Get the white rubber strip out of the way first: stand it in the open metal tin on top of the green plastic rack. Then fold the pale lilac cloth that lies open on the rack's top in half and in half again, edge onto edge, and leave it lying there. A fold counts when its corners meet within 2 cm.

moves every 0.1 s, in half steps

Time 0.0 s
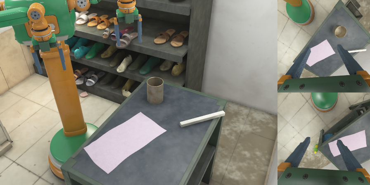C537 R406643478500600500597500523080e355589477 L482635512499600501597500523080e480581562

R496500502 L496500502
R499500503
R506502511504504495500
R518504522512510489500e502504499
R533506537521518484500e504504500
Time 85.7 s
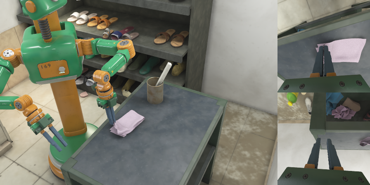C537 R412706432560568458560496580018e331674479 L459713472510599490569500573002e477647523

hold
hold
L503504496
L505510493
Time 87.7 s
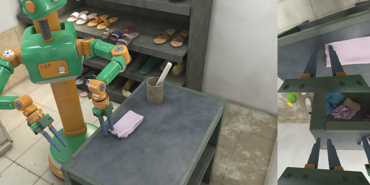C537 R412706432560568458560496580018e331674479 L455718464510599491569500573027e472649514

L500480500
L499460498500500500513e496476500
L499450494
L498452492
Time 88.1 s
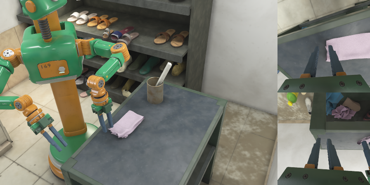C537 R412706432560568458560496580018e330674479 L455711463510599491569500573028e471646514

L500470496
hold
hold
L498500501
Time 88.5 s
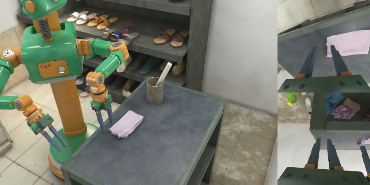C537 R412706432560568458560496580018e330674479 L455707462510599491569500573040e470644514

hold
hold
hold
L500508518496500502494
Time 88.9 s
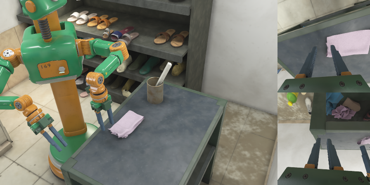C537 R412706432560568458560496580018e330674479 L455707462510599491569500573040e470644514

L503516532494500506492
L502524533494500506500
L501530524496500505500
L500534513
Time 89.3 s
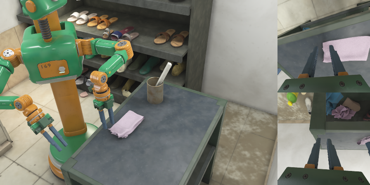C537 R412706432560568458560496580018e330674479 L455712467507599486569505573032e475647520

L498532505
L498524501
L499516503
hold
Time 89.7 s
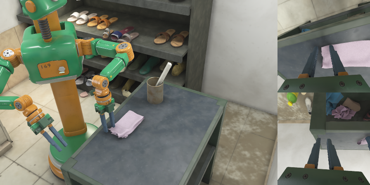C537 R412706432560568458560496580018e331674479 L456718468507599487569505573032e476649520

hold
L503500505
L507500510500500500468
L512500514
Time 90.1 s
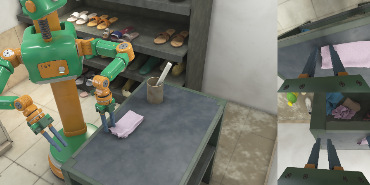C537 R412706432560568458560496580018e331674479 L456718469506599487569505573028e477649521

L513502516
L508502511
hold
L499500503
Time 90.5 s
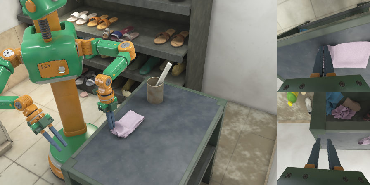C537 R412706432560568458560496580018e331674479 L458718471506599487569505573001e478650523

hold
hold
hold
L503478505
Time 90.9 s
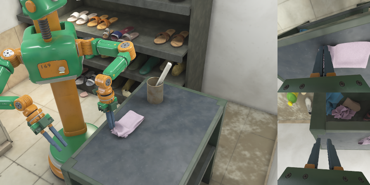C537 R412706432560568458560496580018e331674479 L458718471506599487569505573001e478650523

L506458508
L513448511501500497500
L518450513503500496500
L524452515504500495500
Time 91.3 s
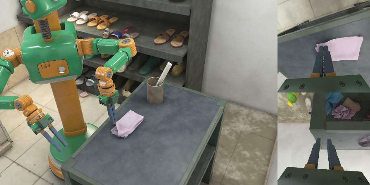C537 R412706432560568458560496580018e331674479 L461709473507599487569504573001e479646526

L525452516504500495500
L522456516504500495500
L520464512e499482507
L511478508
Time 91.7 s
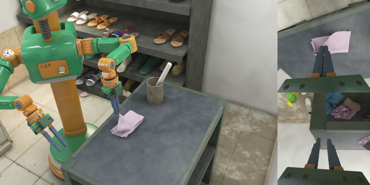C537 R412706432560568458560496580018e330674479 L466700476510599490569501573001e480643529

hold
L499500503502500499500
L498500501
hold
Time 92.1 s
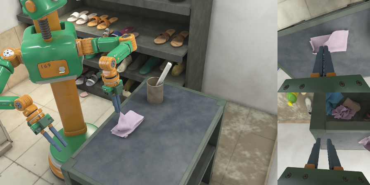C537 R412706432560568458560496580018e331674479 L467699476510599491569500573001e479642529

hold
hold
L502514490
L500526479499498498500
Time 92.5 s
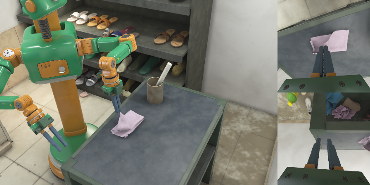C537 R412706432560568458560496580018e331674479 L467700475510599491569500573001e479643528

L496532475500494500500
L492532477500490500500
L491528482500486500500
L490526485497486499500
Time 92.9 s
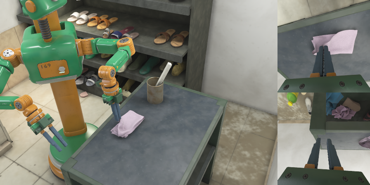C537 R412706432560568458561496580018e331674479 L466706470511599492564499577001e477645523

L488526486497488499500
L485528485498490501500
L486526487500494500500
L488520490
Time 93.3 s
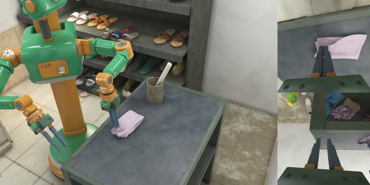C537 R412706432560568458561496580018e331674479 L463712467511599492558500582001e475647519

L493510495
L496504500
hold
hold
